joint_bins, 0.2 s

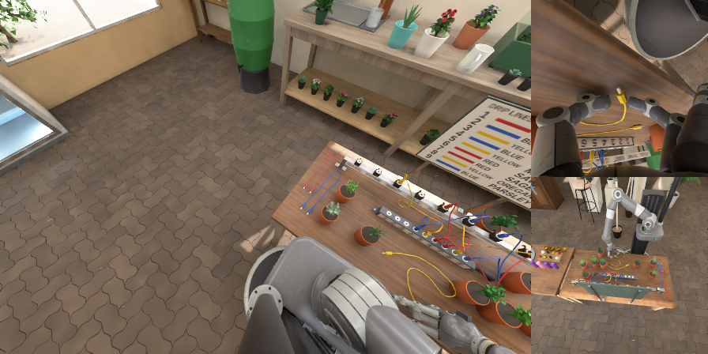R joints 112 59 43 116 163 -43 19, 252 -355 14, 27 34 -90, -50 85 18, 24, tips 0 -25 157, 30 124 157, 0 22 160, -30 123 158. Torso joints 746. Base. Head 35 61. Camera -6 194 857, 40 28 -87, 57 -82 0

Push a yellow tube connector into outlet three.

128 127 129 127 129 125 127 42 128 128 128 128 128 128 128 128 128 128 129 127 128 128 128 128 128 128
